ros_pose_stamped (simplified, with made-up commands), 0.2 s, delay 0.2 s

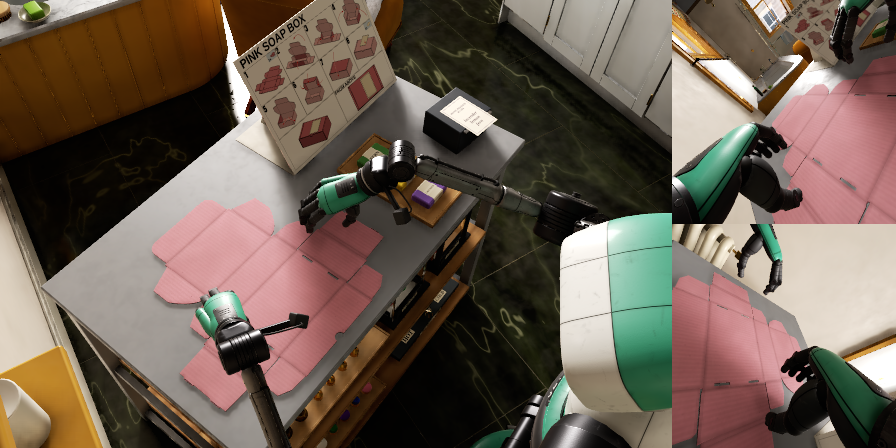R 662 -133 845, 24 2 -97, 62 77 17, 63, tips 15 10 125, 21 87 126, 4 89 125, -12 86 122, -27 88 109. L 666 154 842, 20 -7 -98, -87 45 -21, 63, tips 15 -10 124, 21 -87 125, 4 -89 125, -12 -86 122, -27 -88 110. Base. Camera 172 475 1904, 36 -47 -81, -80 -60 -1
right_pose: {position: {x: 0.6621, y: -0.1326, z: 0.8445}, orientation: {x: 0.337, y: 0.934, z: 0.050, w: 0.110}}
right_gripper: {position: 0.0631}
right_thumb: {thumb_x: 0.0152, thumb_y: 0.0098, thumb_z: 0.1248}
right_index: {index_x: 0.0209, index_y: 0.0868, index_z: 0.1260}
right_middle: {middle_x: 0.0041, middle_y: 0.0888, middle_z: 0.1253}
right_ring: {ring_x: -0.0124, ring_y: 0.0862, ring_z: 0.1217}
right_little: {little_x: -0.0272, little_y: 0.0882, little_z: 0.1092}
left_pose: {position: {x: 0.6663, y: 0.1537, z: 0.8420}, orientation: {x: -0.519, y: 0.848, z: -0.084, w: 0.067}}
left_gripper: {position: 0.0627}
left_thumb: {thumb_x: 0.0152, thumb_y: -0.0099, thumb_z: 0.1243}
left_index: {index_x: 0.0209, index_y: -0.0867, index_z: 0.1255}
left_middle: {middle_x: 0.0041, middle_y: -0.0887, middle_z: 0.1253}
left_ring: {ring_x: -0.0124, ring_y: -0.0861, ring_z: 0.1216}
left_little: {little_x: -0.0268, little_y: -0.0875, little_z: 0.1096}
base: {forward: 0.0000, left: 0.0000, turn_left: 0.000}

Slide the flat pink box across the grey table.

right_pose: {position: {x: 0.7514, y: -0.1439, z: 0.8098}, orientation: {x: 0.466, y: 0.875, z: 0.062, w: 0.116}}
right_gripper: {position: 0.0408}
right_thumb: {thumb_x: 0.0163, thumb_y: 0.0316, thumb_z: 0.1215}
right_index: {index_x: 0.0210, index_y: 0.0753, index_z: 0.1245}
right_middle: {middle_x: 0.0041, middle_y: 0.0811, middle_z: 0.1243}
right_ring: {ring_x: -0.0124, ring_y: 0.0841, ring_z: 0.1217}
right_little: {little_x: -0.0271, little_y: 0.0871, little_z: 0.1094}
left_pose: {position: {x: 0.7605, y: 0.1754, z: 0.8081}, orientation: {x: -0.560, y: 0.822, z: -0.066, w: 0.079}}
left_gripper: {position: 0.0525}
left_thumb: {thumb_x: 0.0143, thumb_y: -0.0096, thumb_z: 0.1243}
left_index: {index_x: 0.0210, index_y: -0.0842, index_z: 0.1255}
left_middle: {middle_x: 0.0041, middle_y: -0.0845, middle_z: 0.1253}
left_ring: {ring_x: -0.0124, ring_y: -0.0840, ring_z: 0.1216}
left_little: {little_x: -0.0274, little_y: -0.0883, little_z: 0.1088}
base: {forward: -0.0001, left: -0.0002, turn_left: 0.000}
